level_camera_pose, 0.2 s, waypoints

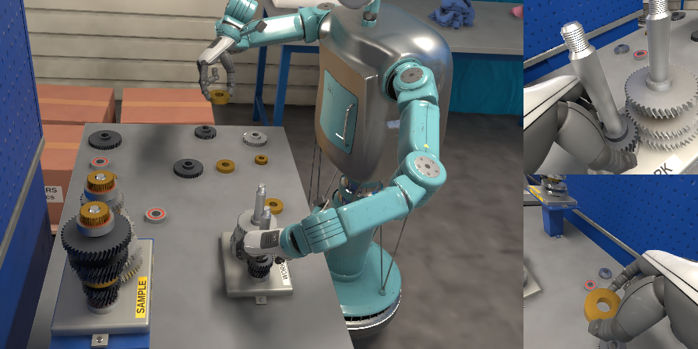R -48 618 1239, 22 91 -36, -85 0 -53, 29, tips 15 17 124, 15 76 125, 6 45 63. L 73 807 864, 2 91 42, 100 0 -5, 42, tips 15 -8 124, 15 -85 125, 6 -43 73. Base. Camera 879, 5 57 82, 100 -10 0
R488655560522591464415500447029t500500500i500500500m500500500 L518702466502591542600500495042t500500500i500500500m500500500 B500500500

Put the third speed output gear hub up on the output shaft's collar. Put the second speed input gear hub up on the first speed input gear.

R488654560522591465415500447013t502525495i503475493m500499501 L518702466502591542600500495041t500499500i500499500m500500501
